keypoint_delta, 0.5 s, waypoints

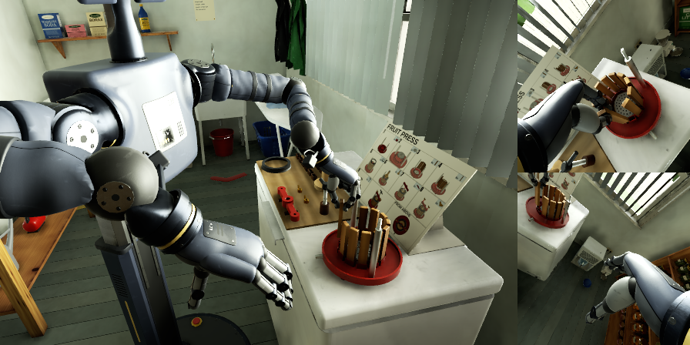R -44 341 301, 0 100 0, 99 0 16, 96, tips 15 -12 123, 21 106 124, 4 106 125, -13 107 122, -28 104 102. L 206 485 720, 1 100 0, -98 1 21, 5, tips 15 -36 124, 25 -55 126, 7 -57 125, -10 -43 56, -22 -42 51. Base. Camera 667, -2 46 89, 100 5 0

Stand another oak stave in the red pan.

R500500499 L502514488505500499495500501t502485494i498508497m499508496r500500500l501501500 B500500500
